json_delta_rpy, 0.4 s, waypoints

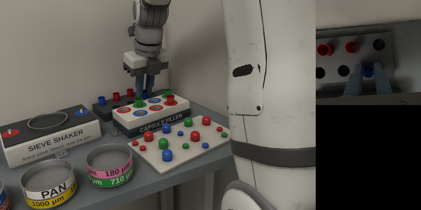R 563 -113 43, 26 1 -97, 3 -100 0, 18. Camera -38 210 305, 78 -47 -41, -54 -84 -5

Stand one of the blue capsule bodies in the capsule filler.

{"arm": {"position": {"x": -9.9, "y": 1.1, "z": 59.7}, "rotation": {"roll": 0.0, "pitch": -0.2, "yaw": 0.0}, "grip": 0.14}}
